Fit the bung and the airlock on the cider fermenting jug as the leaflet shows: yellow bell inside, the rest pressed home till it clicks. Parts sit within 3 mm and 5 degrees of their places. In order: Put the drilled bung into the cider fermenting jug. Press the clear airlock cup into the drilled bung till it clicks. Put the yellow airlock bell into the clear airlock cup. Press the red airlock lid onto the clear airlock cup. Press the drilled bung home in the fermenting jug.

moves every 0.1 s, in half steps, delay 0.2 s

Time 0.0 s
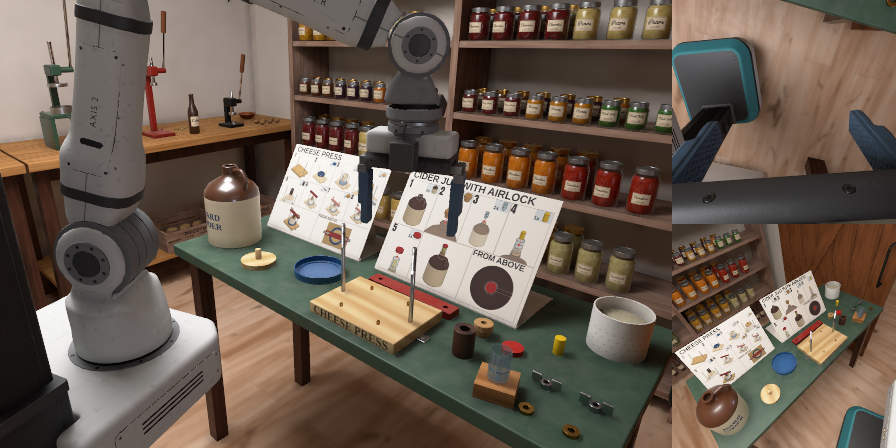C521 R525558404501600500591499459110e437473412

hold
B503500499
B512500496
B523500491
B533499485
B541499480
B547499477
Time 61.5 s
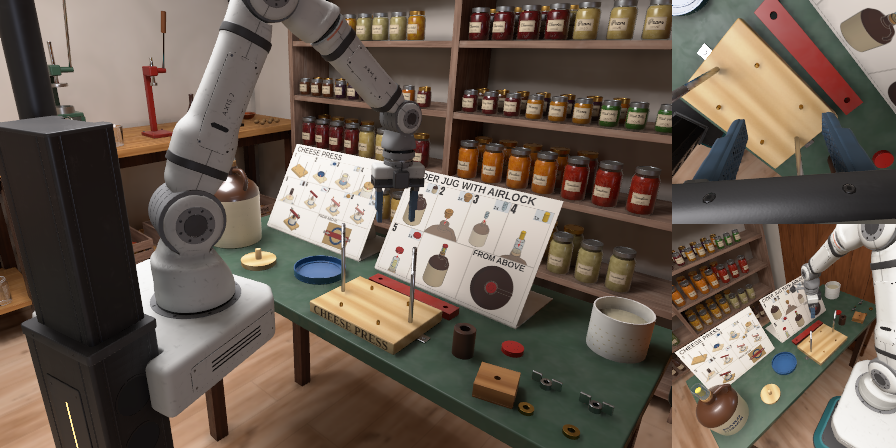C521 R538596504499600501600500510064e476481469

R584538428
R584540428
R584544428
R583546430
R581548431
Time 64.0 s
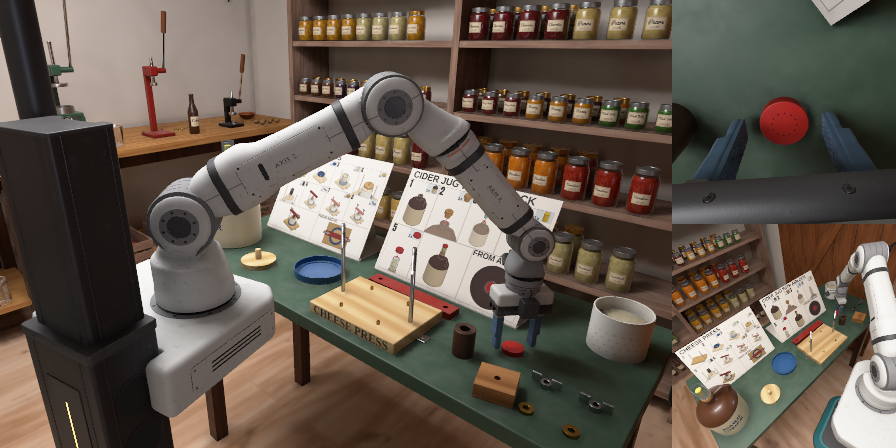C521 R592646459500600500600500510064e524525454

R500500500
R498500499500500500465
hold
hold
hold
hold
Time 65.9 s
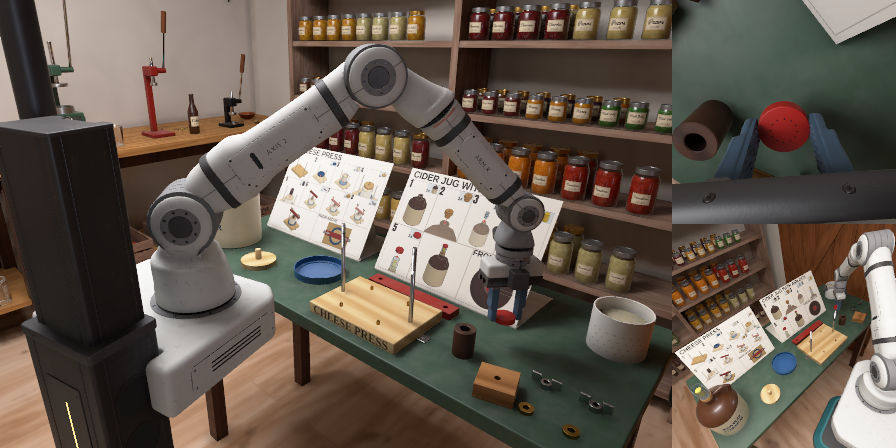C521 R583627466501600500600499510042e513508458

R426438567
R424442568
R419446569
R419450571
R419452571
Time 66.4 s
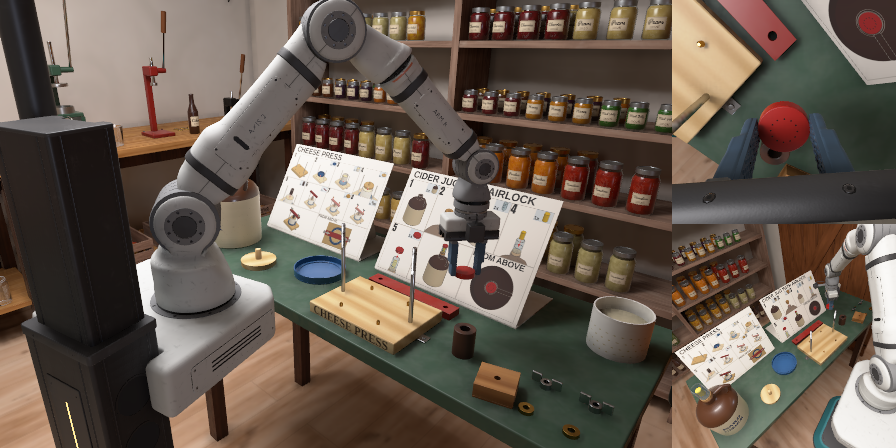C521 R564611482501600500600499510042e495492465

R418454572
R418458572
R418460572
R416460572
R415460574
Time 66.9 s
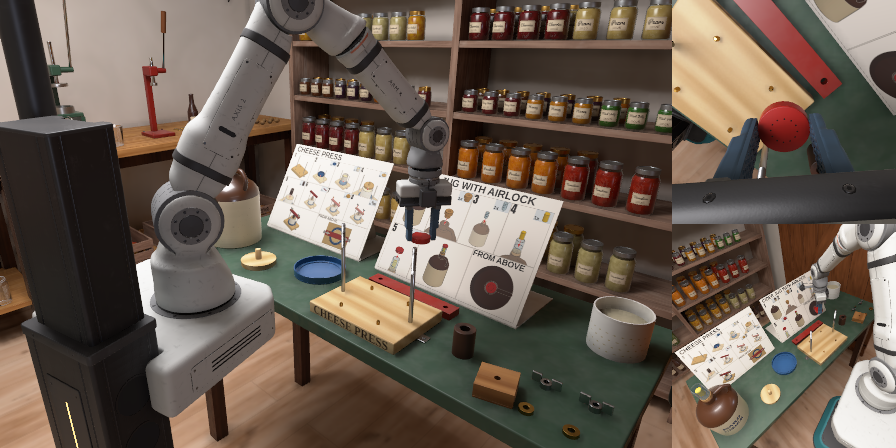C521 R543599501501600500600499510042e478482469

R415462576
R415464576
R415466574
R415466574
R417466576500500500500
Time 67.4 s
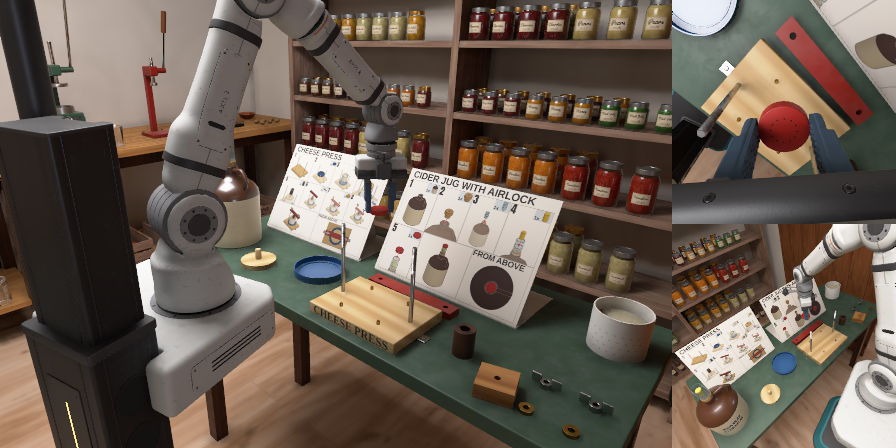C521 R521590519500600500600500510042e463477472

R417468576
R415468576
R414468578
R414468578
R414470578
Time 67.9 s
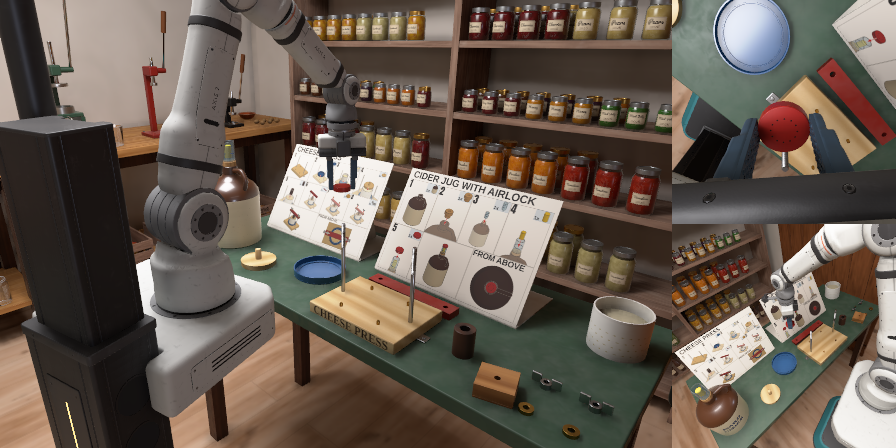C521 R499582538501600500600499510042e452475474

R416470578
R414470578
R414470578
R415470576
R415470576
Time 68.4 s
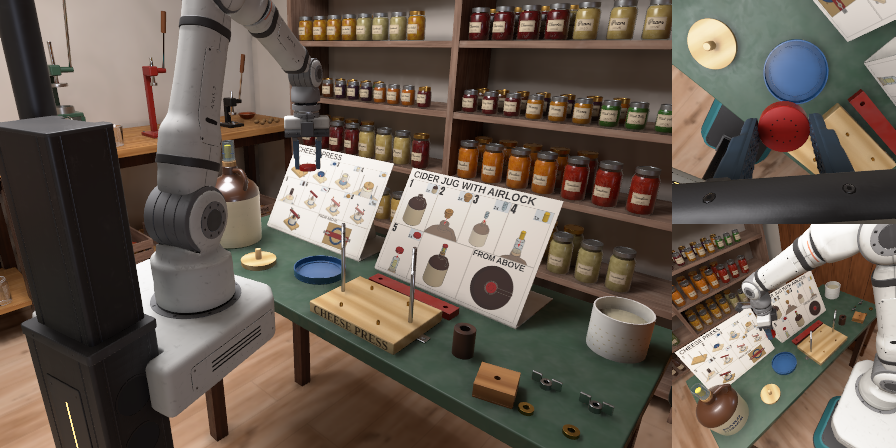C521 R477574557500600500600500510042e446476479

R414472578
R414472578
R414472578
R415472576
R413472575
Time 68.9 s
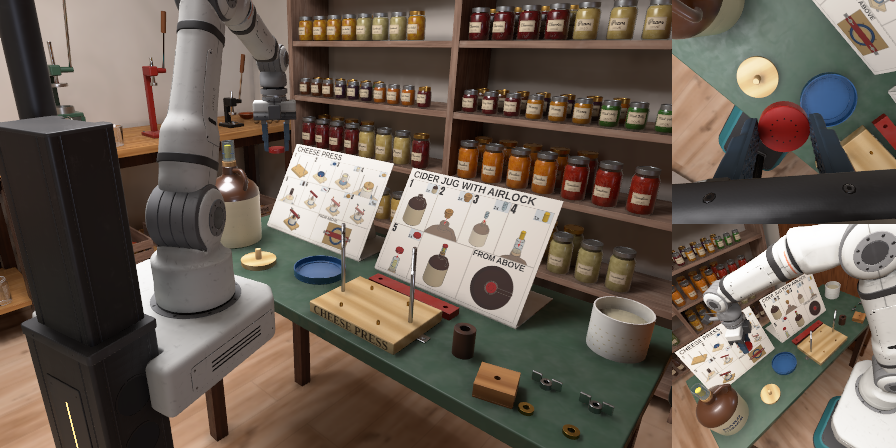C521 R455566576500600500600500510042e441479489

R413472575
R413474575
R415476576
R418480572
R427484565
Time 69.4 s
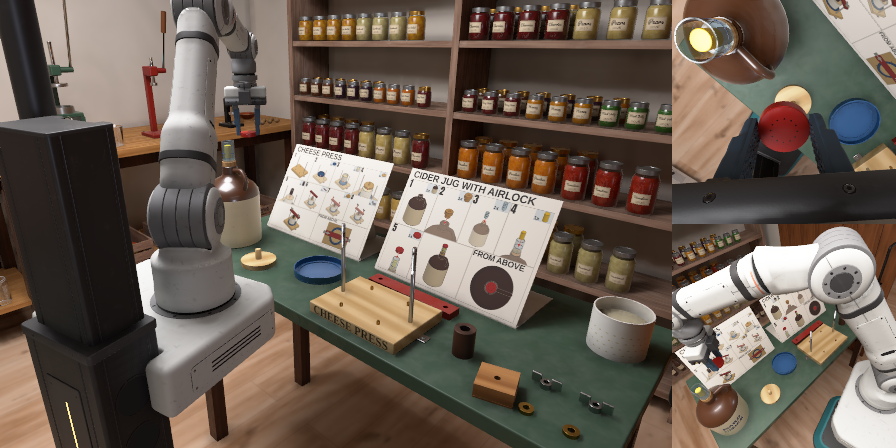C521 R432559595500600500600500510042e434487504

R439490554
R456496538
R471502524
R486502510
hold
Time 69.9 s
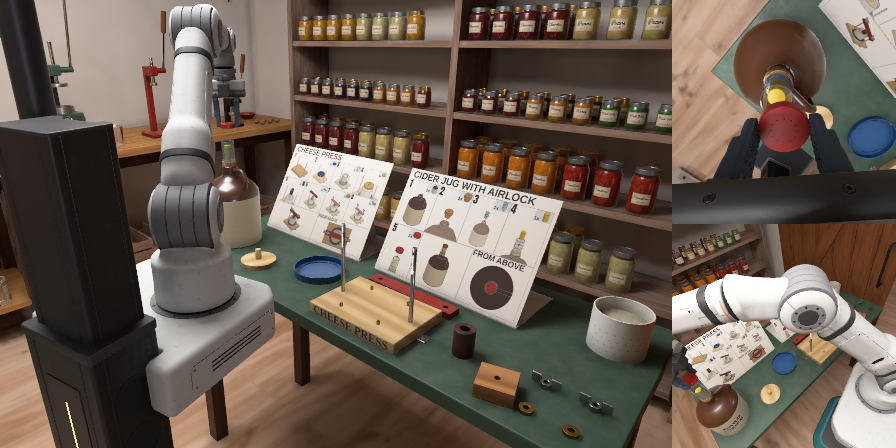C521 R418557608500600500600500510042e428496516

R500500500
R500500500501500498500
hold
hold
R501510498
R501522498
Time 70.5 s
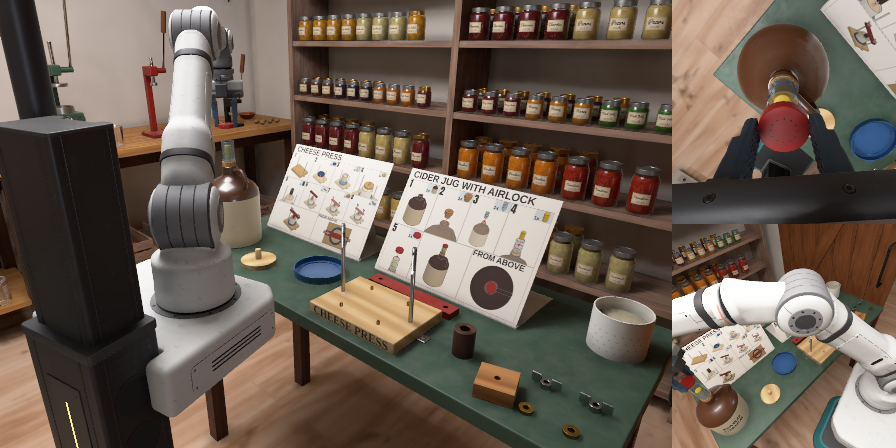C521 R417557608500600500600500510042e428496516

R501532498
R500536500
R501532498
R500522500
R500514500
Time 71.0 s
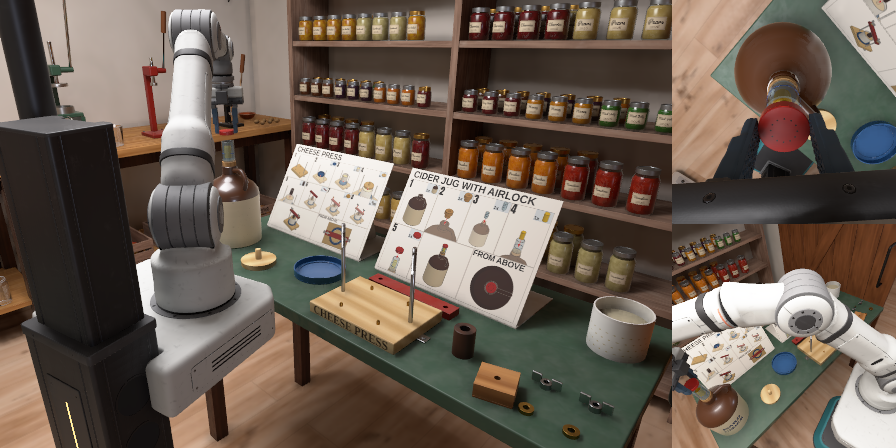C521 R418564608500600500600500510042e428496516

R500510500
R500508500
R500506500
R501506498
hold
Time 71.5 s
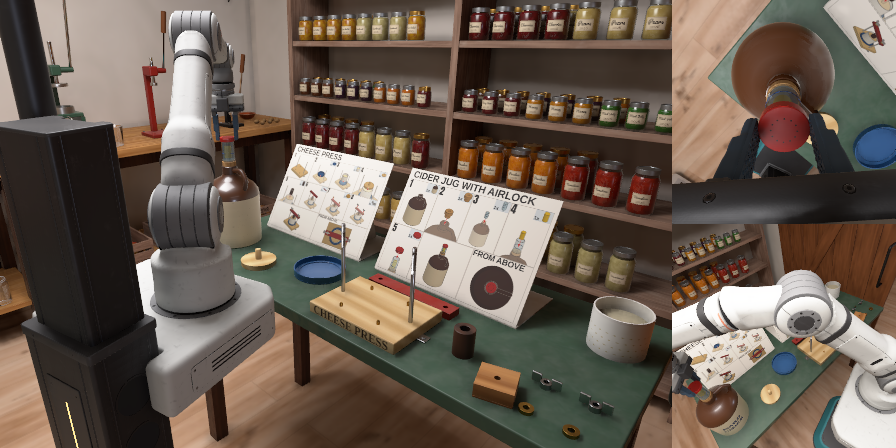C521 R418567608500600500600500510042e428497517

R500502500
hold
hold
hold
R501502498
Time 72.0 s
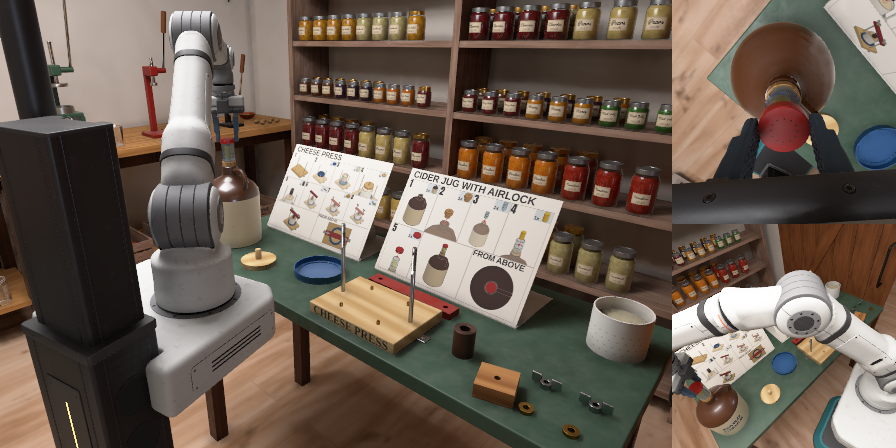C521 R418568608500600500600500510042e428497517

R500506500
R500508500
R500508500
R500510500
R500512500
R500514500
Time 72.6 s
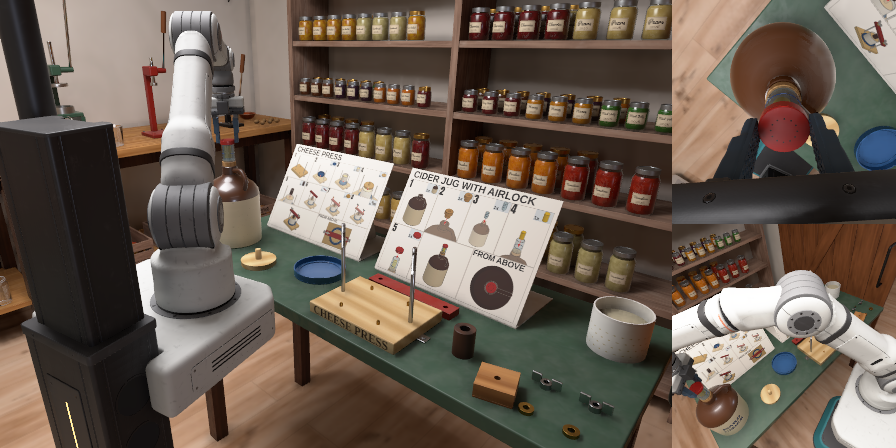C521 R418569608500600501600500510042e428497517

R500514500
hold
R500514500
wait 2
R500510500
R500508500
R500504500
R500502500
R500500500
R500498500
hold
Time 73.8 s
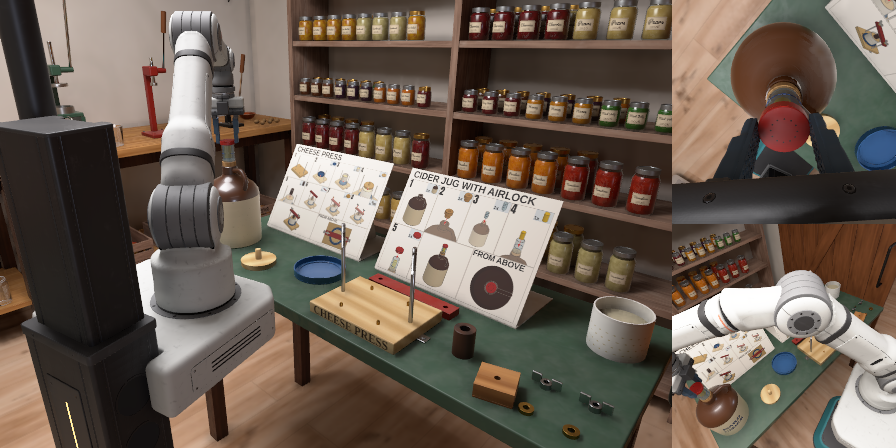C521 R418569608500600500600500510042e428497517

R500496500
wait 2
R501498498
R501498498500500500517
hold
R502502501
hold
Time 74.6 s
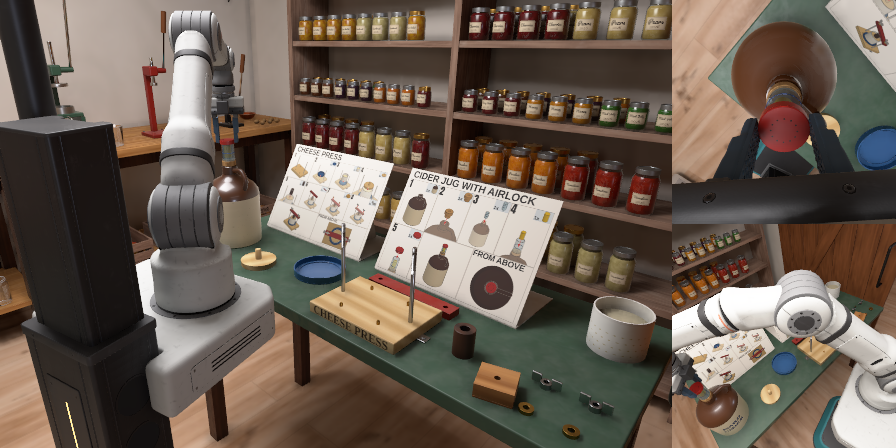C521 R418569608499600500600501510050e428497517

R500498500
R500482500
R501462498
R501438490
R501426477
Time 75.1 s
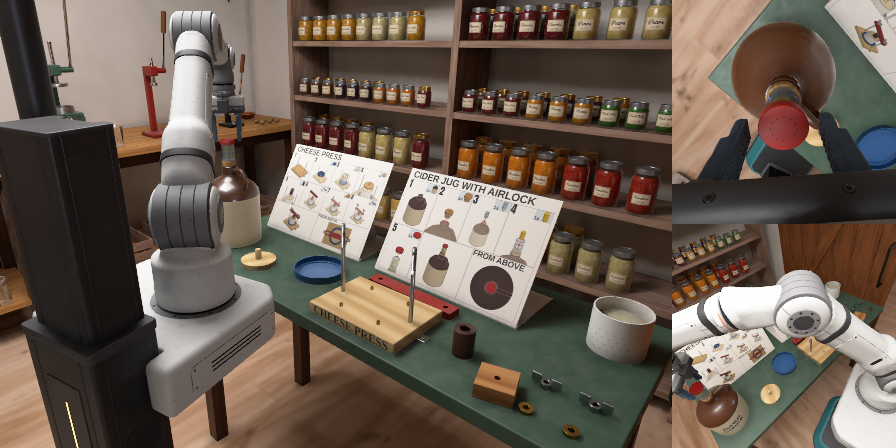C521 R418566608500600500600500510059e428496516

R504432449
R507452425
R508474416
R507488425
R505496445
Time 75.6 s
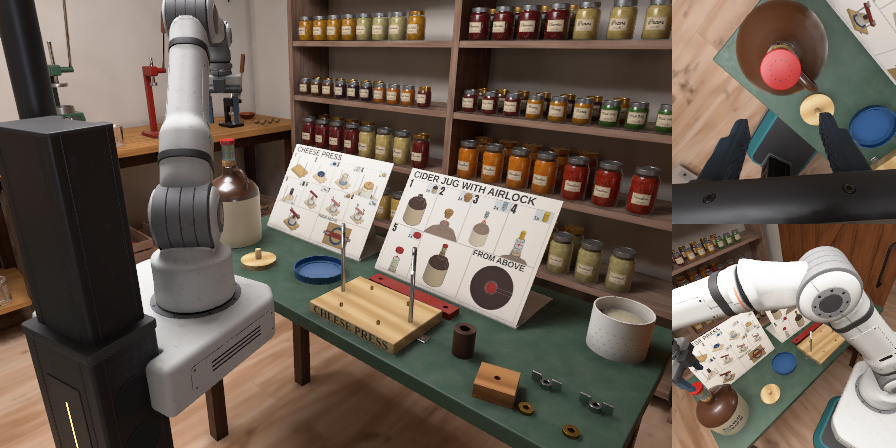C521 R419552594500600500600500510059e429486502

R504498461
R502498480
hold
hold
R500500500
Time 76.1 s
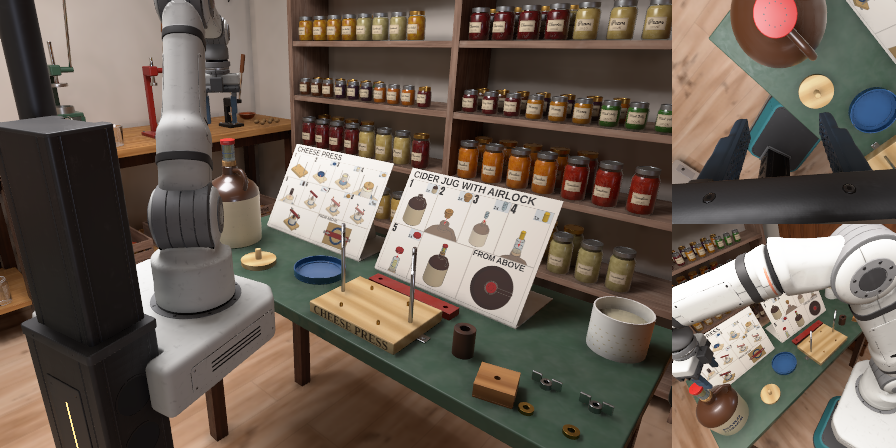C521 R420551585500600500600500510059e430481494

R500502500503500499506
R498508506510500501500
R498518514518500502500
R498532520527500502500
R498542527533500502500
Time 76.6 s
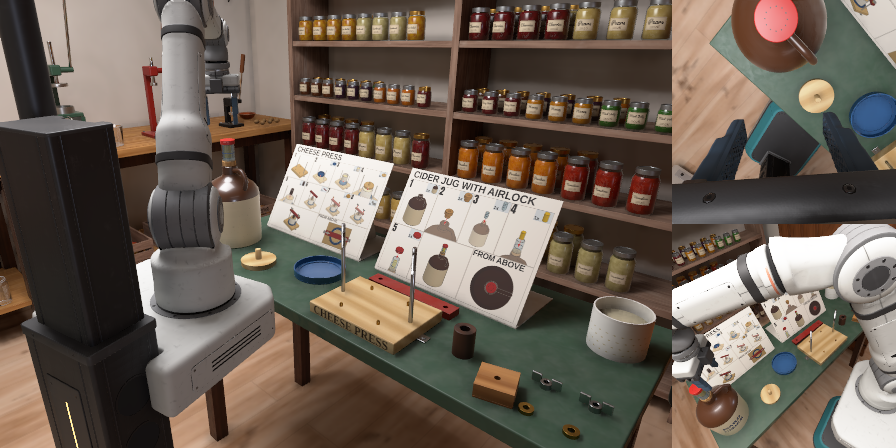C521 R420553587499600506600500510065e430480492

R497544530539500504500
R496546532541500505500
R495546534539500504500
R495546534537500503500
R495544534531500502500
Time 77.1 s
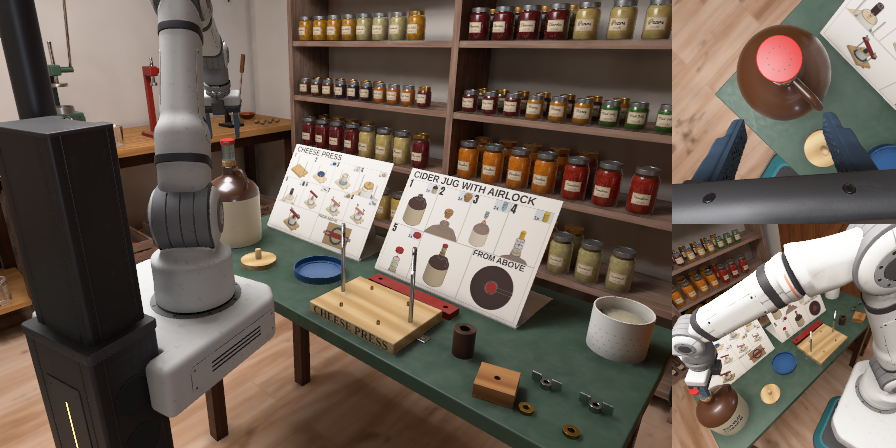C521 R419565595496593537600500510065e431478487

R496542532525500502500
R497540528515500500500
R498536525
R499528516
R498520512
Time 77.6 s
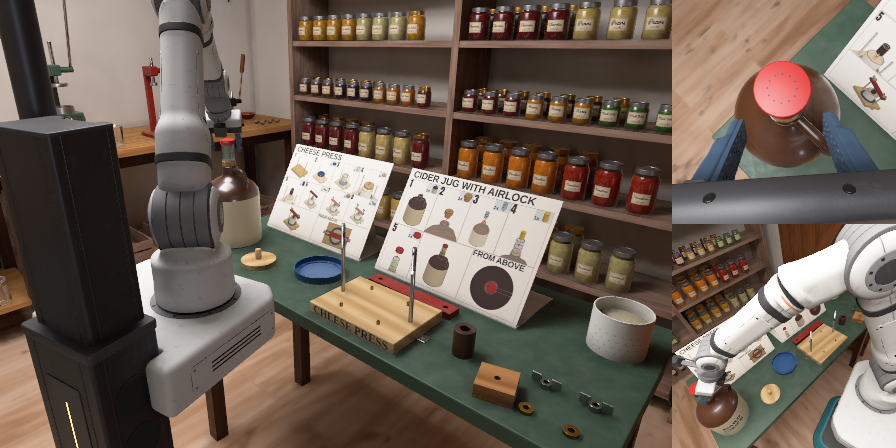C521 R418575602495585553600500509065e430480491

hold
R501502503
hold
hold
R499514508
